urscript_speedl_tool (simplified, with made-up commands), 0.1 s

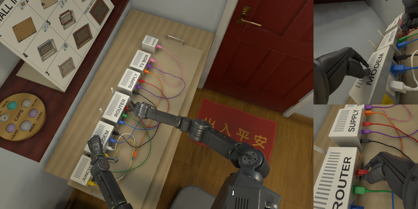R -119 1343 577, -72 70 1, 50 50 71, 1, tips 9 31 103, 13 51 105, 5 38 53, -9 36 47, -19 35 43. L -264 1291 381, -15 87 46, 27 49 -83, 0, tips 13 -34 102, 13 -50 105, 5 -37 62, -8 -33 56, -18 -33 50. Base. Camera 1397, 3 91 41, 100 -3 0

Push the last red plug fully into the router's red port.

right: speedl(in_tool([0.006, -0.003, 0.007, 0.00, 0.00, 0.00]), a=5)
right: rq_move(255)
right: set_thumb([0.013, -0.001, 0.002])
right: set_index([0.000, 0.000, 0.000])
right: set_middle([0.000, 0.000, 0.000])
right: set_ring([0.000, 0.000, 0.000])
right: set_little([0.000, 0.000, 0.000])
left: speedl(in_tool([0.000, 0.000, 0.000, 0.00, 0.00, 0.00]), a=5)
left: rq_move(147)
left: set_thumb([0.008, -0.011, 0.008])
left: set_index([0.000, 0.000, 0.000])
left: set_middle([0.000, 0.000, 0.000])
left: set_ring([0.000, 0.000, 0.000])
left: set_little([0.000, 0.000, 0.000])
set_base([0.000, 0.000, 0.00])
